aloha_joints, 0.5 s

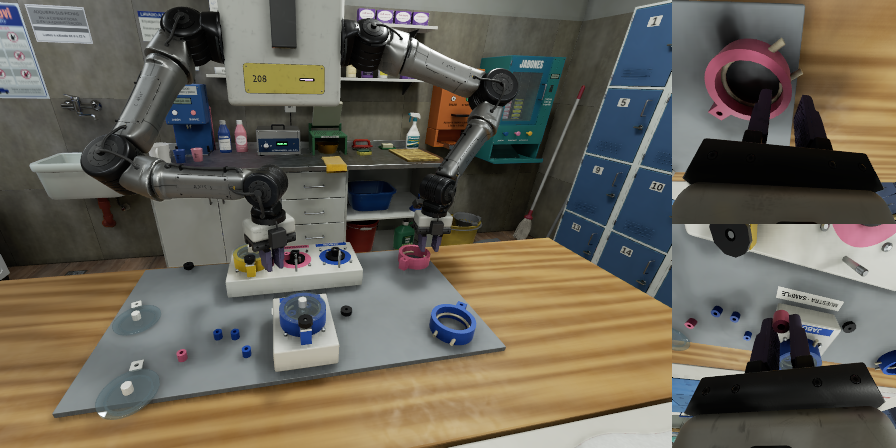R joints 41 24 -76 103 45 -90 48, 399 -58 138, 0 0 -100, -41 91 0, 15. L joints 45 71 -105 112 43 -47 54, 260 390 67, 0 0 -100, 16 99 0, 29. Torso joints 574. Base. Camera 1000 -37 504, -89 18 -42, 19 98 2
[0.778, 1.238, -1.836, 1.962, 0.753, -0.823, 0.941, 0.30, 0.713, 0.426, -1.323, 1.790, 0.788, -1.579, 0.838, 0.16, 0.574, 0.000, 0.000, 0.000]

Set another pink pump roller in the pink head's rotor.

[0.778, 1.237, -1.836, 1.962, 0.752, -0.823, 0.943, 0.30, 0.690, 0.304, -1.482, 1.900, 0.712, -1.644, 0.774, 0.00, 0.574, 0.000, 0.000, 0.000]
